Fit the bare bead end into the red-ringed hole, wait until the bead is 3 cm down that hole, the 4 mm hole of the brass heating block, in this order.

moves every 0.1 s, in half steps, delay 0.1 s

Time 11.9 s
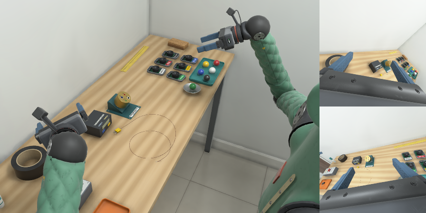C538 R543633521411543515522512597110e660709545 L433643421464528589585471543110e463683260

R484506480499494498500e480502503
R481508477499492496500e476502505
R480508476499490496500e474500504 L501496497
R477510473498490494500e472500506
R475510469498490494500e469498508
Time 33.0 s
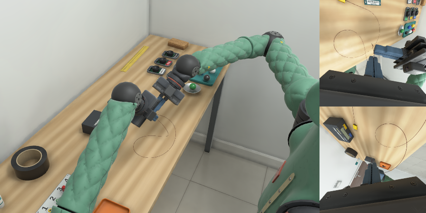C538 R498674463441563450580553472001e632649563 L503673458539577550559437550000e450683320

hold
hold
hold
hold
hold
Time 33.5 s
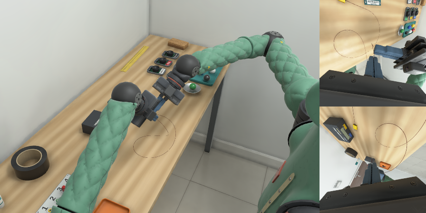C538 R498674463441563450580553472001e632649563 L503673458539577550559437550000e450683320

R501498497500500500529
hold
hold
hold
hold
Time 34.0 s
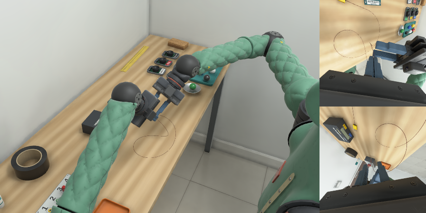C538 R498674463441563450580553471030e632649563 L503673458539577550559437550000e450683320

hold
hold
hold
R512484508
R523470521 L500498500
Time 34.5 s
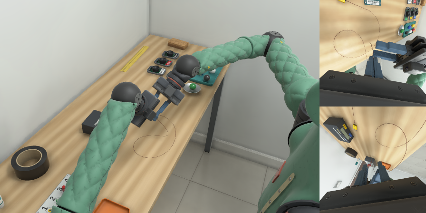C538 R498674463441563450580553471030e632649563 L503673458539577550559437550000e450683320

R533460535 L497496514500496500500
R534454545 L491494531498492501500
R531452552 L481492557496486500500e496484546
R527454554 L472492577496480500500e497476565
R520464546e539490496 L470492589496478500500e501480575
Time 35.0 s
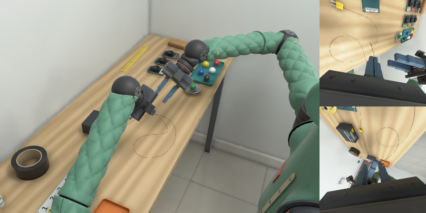C538 R506663475441563450580553471030e647647562 L500672467535578552555438556000e450680326

R513474534 L471492591496478500500e505480580
R506486515 L469494587497476499500e508480576
R503494501 L468496589497474499500
L468502589496474500500
L469504587496474500500
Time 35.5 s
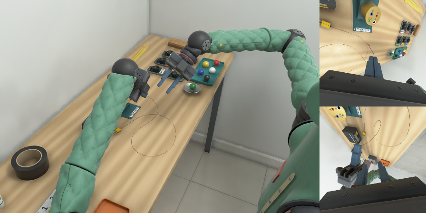C538 R509659481441563450580553471030e654645561 L491672492525580554540440569000e451674346

L468512585496470500500
L469520574496468500500
L476520548496476501500
L483518524498486501500
R503496497 L491508505
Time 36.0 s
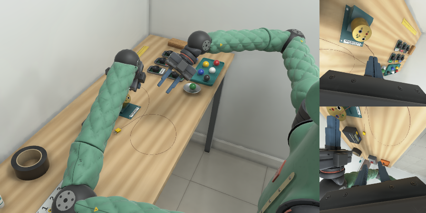C538 R509659482441563450580553471030e653645561 L484677511513583555522444580000e455670363

hold
R501496497 L501496497
hold
hold
hold
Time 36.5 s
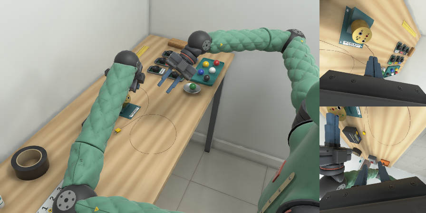C538 R509659482441563450580553471030e654645561 L483678512512583555521444580000e455670363

L501496497
hold
hold
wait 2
L501496497501508497500
L502496495500518496500
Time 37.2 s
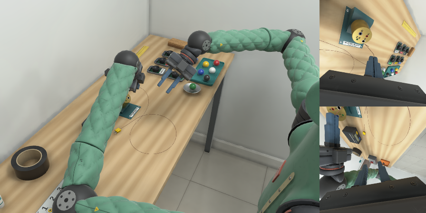C538 R509659481441563450580553471030e654645561 L483678512512583555521444580000e455670363

L502496493500528496500
L502496493502536493500
L500498494502538493500
L500498494502536493500
L497498493502538493500
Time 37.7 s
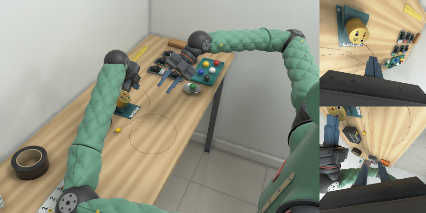C538 R509659481441563450580553471030e654645561 L483678511530581550538442571000e456674364

L495498493502538493500
L495500493501536491500
L495502491501536491500e514502535
L492502490502536493500
L490500491502538493500
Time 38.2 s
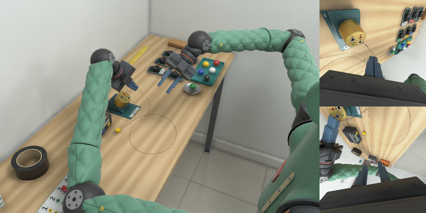C538 R509659481441563450580553471030e654645561 L482679510551578536556437554000e459676370

L490500491502538493500
L490502491500536494500
L493500492500530496500
L493498494501520497500
L498498494501510497500
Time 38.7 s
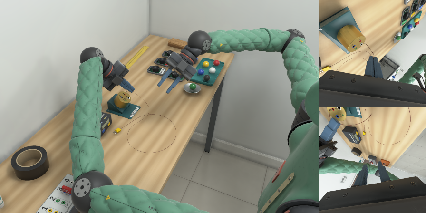C538 R509659482441563450580553471030e654645561 L479680508565574517567433533000e463675379

hold
hold
hold
hold
hold
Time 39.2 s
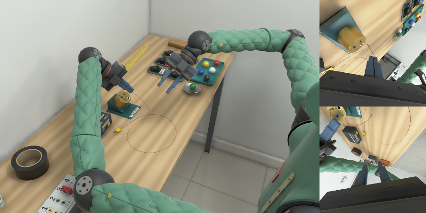C538 R509659481441563450580553471030e654645561 L478680508567573515567432530000e464675380

hold
L502496499
hold
hold
hold
hold
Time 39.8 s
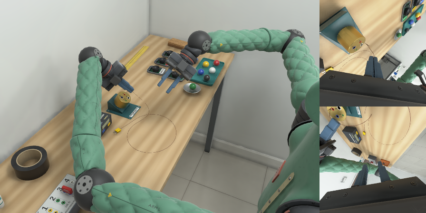C538 R509659481441563450580553471030e654645561 L478680508567573515567432530000e464675380

hold
hold
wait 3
L500496496498498507500
L502498495497496514500
L502498495496494517500
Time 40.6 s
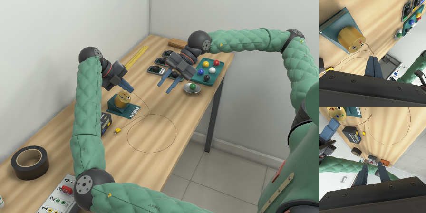C538 R509659481441563450580553471030e653645561 L478680508565574515568434531000e464675380

L500502496496494517500
L501502497497494514500e498480507
L501502497498496511500
L501498497498498507500
hold
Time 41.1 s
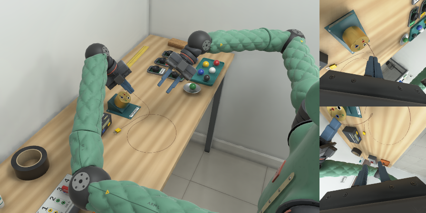C538 R509659481441563450580553471030e654645561 L478681508554583515575445536000e462670378

L501496497
hold
hold
hold
hold
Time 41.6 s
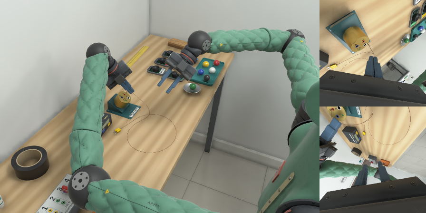C538 R509659481441563450580553471030e654645561 L478681508553583515575446537000e462669378

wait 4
L498496494
L493496494
L494498496
L497498497
hold
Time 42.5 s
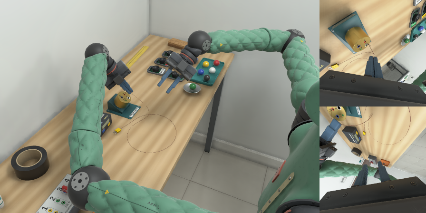C538 R509659481441563450580553471030e654645561 L477681507553583515575445537000e461669378

hold
hold
L499496496
hold
L499498496
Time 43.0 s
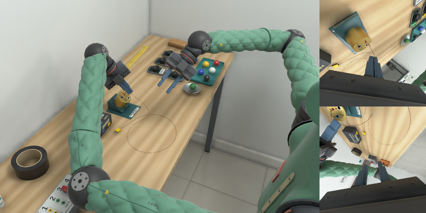C538 R509659481441563450580553471030e654645561 L477681507553583515575446537000e461669378

hold
L499500498
L499502498
L499504498
L499504498
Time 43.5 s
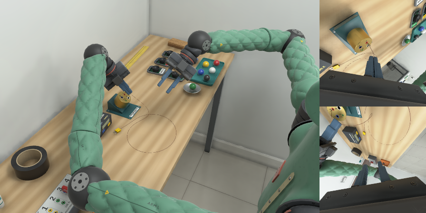C538 R509659481441563450580553471030e654645561 L476682507553583515575446537000e461670378

L499500498
hold
hold
hold
hold
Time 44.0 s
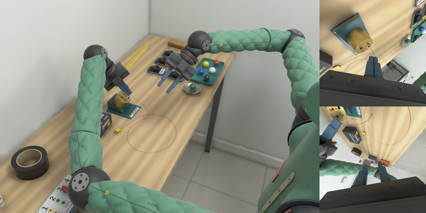C538 R509659481441563450580553471030e654645561 L476683507553583515575446537000e462670378

L501498497
L501502497
L499506498
L497506499
L498506501
L498506501
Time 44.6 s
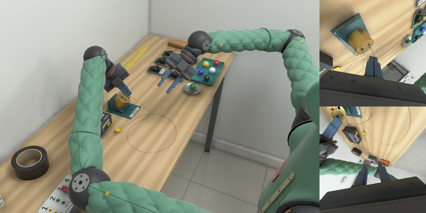C538 R509659481441563450580553471030e654645561 L475684508553583515575445537000e462671378

L498506501
L498506501
L498506501
L498506501
L498506501
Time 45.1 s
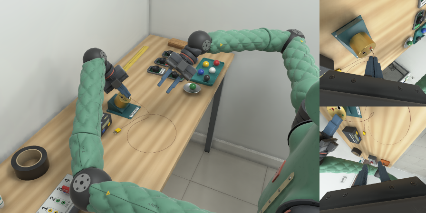C538 R509659481441563450580553471030e654645561 L475687508553583515575445537000e462672378

L499506503
L498504501
L500504500
L499502498
hold
